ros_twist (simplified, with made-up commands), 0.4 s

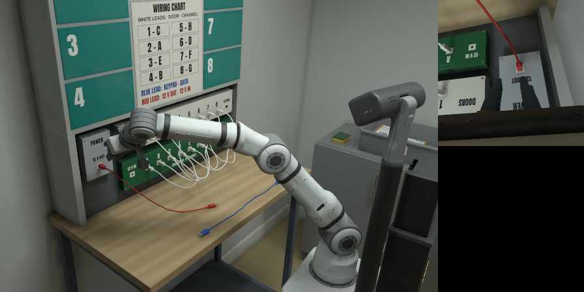R 652 410 244, 73 -14 -67, 19 98 0, 28. Base. Camera -236 1134 774, 52 -75 -41, -81 -58 2

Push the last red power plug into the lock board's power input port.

twist: {linear: {x: -0.192, y: -0.100, z: 0.015}, angular: {x: 0.02, y: 0.03, z: -0.71}}
gripper: {position: 0.028}
cmd_vel: {linear: {x: 0.000, y: 0.000}, angular: {z: 0.000}}
